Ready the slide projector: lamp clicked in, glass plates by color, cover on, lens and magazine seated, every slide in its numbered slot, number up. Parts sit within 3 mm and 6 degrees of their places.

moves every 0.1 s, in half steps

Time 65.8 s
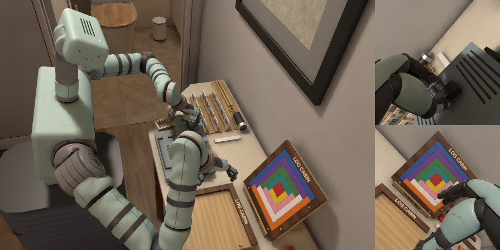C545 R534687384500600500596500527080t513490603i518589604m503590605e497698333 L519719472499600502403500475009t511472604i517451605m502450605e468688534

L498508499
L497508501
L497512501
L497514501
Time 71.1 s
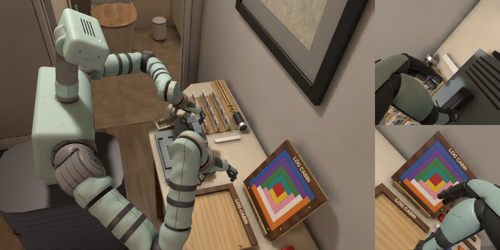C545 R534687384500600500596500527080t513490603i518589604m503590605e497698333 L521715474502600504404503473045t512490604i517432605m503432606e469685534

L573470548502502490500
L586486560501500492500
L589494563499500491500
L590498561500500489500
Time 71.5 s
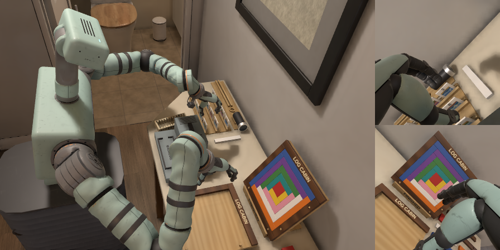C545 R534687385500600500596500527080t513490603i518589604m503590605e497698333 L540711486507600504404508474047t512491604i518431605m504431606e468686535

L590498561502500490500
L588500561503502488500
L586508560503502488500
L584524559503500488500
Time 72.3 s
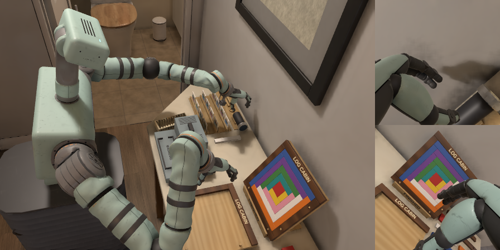C545 R534687385500600500596500527080t513490603i518589604m503590605e497698333 L574726509522597506406522474047t512491604i518431605m504431606e472690526

L508578507501502492500
L501546503
L497516501
hold
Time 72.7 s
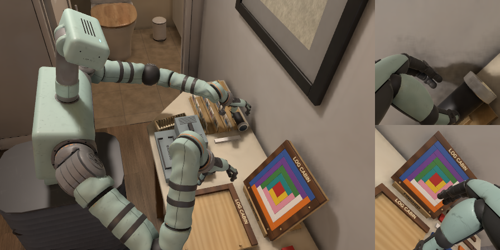C545 R534687385500600500596500527080t513490603i518589604m503590605e497698333 L576737510525597506407526475047t512491604i518431605m504431606e472695524

hold
hold
hold
L496508500
L496520500500502500500
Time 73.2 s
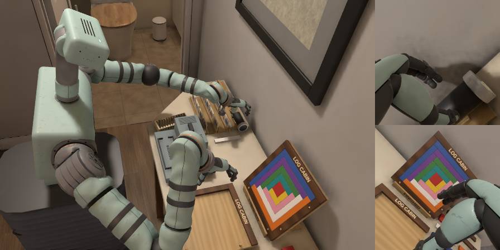C545 R534687384500600500596500527080t513490603i518589604m503590605e497698333 L576738510525597506407526475047t512491604i518431605m504431606e472696524

L496524500
L496522499e504502491
L496514500
L497504501
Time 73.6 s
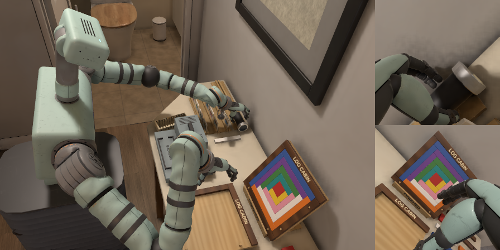C545 R534687384500600500596500527080t513490603i518589604m503590605e497698333 L576743509525597506406526476047t512491604i518431605m504431606e472697523

hold
L496498500
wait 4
L496496499
hold
hold
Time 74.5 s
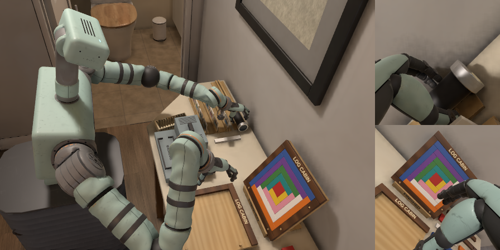C545 R534687384500600500596500527080t513490603i518589604m503590605e497698333 L576744509525597506406526476047t512491604i518431605m504431606e472697523

hold
Lt500494500i500505500m500505499
hold
L497498501t500494500i500505500m500505500
Lt500495500i500505500m500504500
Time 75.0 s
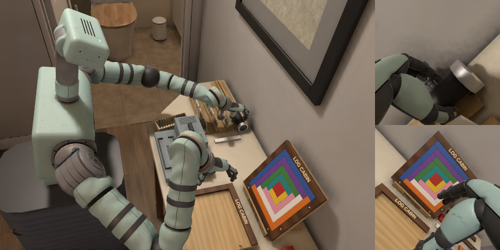C545 R534687384500600500596500527080t513490603i518589604m503590605e497698333 L576744509525597506406526476037t512486604i518436605m504436605e472697523

Lt500496500i500504500m500504500
Lt500501500i500505500m500505500
Lt501496500i500502500m500501500
Lt501485497i500508498m500503499
Lt502474493i500513496m500506498
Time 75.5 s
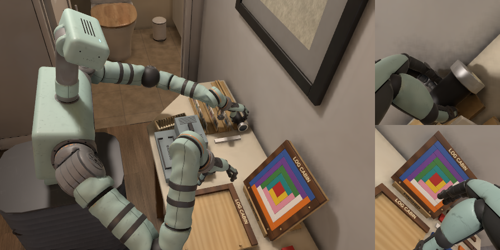C545 R534687384500600500596500527080t513490603i518589604m503590605e497698333 L576744509525597506406526476034t513485605i518439605m504438605e472697522

L496492499t502473492i499516496m500508498
L496462499t503473491i499517495m500510497
L496428499t503474492i499518495
L491404494
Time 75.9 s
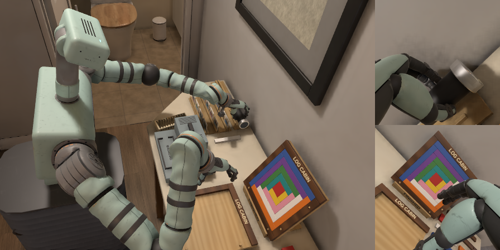C545 R534687385500600500596500527080t513490603i518589604m503590605e497698333 L576737509525597506406526476031t513483604i517439605m503438605e472695525

L486394486
L475402466e503468514
L461418446e503476510
L449444428500498500500e501494503
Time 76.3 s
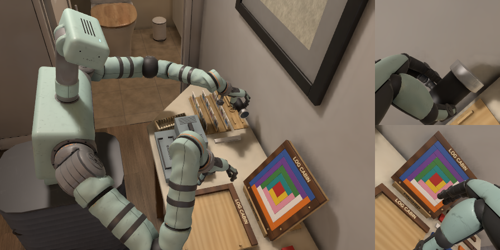C545 R534687385500600500596500527080t513490603i518589604m503590605e497698333 L571717502525597506406526476031t513483604i517439605m503438605e471689529

L441466416e503508493
L437484410e504516484
L435494410
L435498410
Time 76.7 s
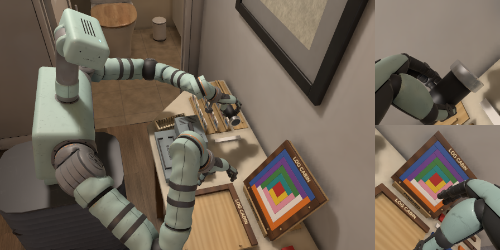C545 R534687384500600500596500527080t513490603i518589604m503590605e497698333 L558713483525596507407526475031t513483604i517439605m503438605e472692526

L435498408
L435498408
L435498408e514522448
L435498408e515522441
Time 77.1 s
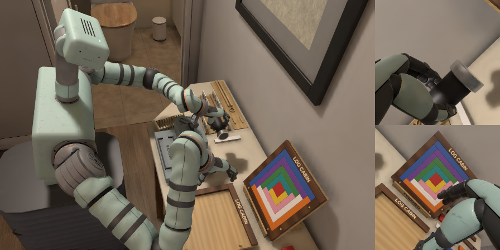C545 R534687384500600500596500527080t513490603i518589604m503590605e497698333 L544713464525597507407526475031t513483604i517439605m503438605e474697517

L437498410e511526433
L437498410e508532426
L438502413t501474492e508520430
L451526433e507506455
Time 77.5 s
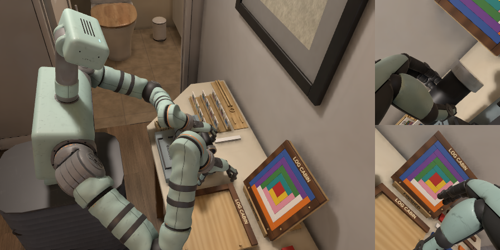C545 R534687384500600500596500527080t513490603i518589604m503590605e497698333 L531713444525597507407526475031t513483604i517439605m503438605e476703502

L469542460e500506478
L483530483e497508490
Le499502497
hold
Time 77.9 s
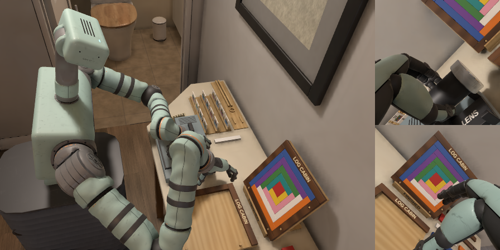C545 R534687384500600500596500527080t513490603i518589604m503590605e497698333 L527720438525597507407526475031t512483604i517439605m503438605e476705499

hold
L497516503498498499500
L498534506498496499500
L498540506498496499500
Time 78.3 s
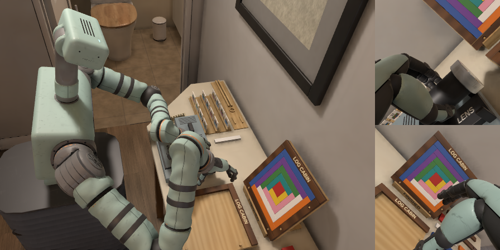C545 R534687384500600500596500527080t513490603i518589604m503590605e497698333 L527724439525597506407526474031t512483604i517439605m503438605e475706500

L497538503e498502510
L497530503
L497522503
L497514503
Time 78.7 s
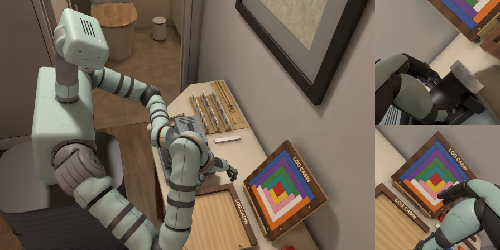C545 R534687384500600500596500527080t513490603i518589604m503590605e497698333 L527732439525597506407526473031t512483604i517439605m503438605e474707501

L496506505
L496500505
L497500503
hold
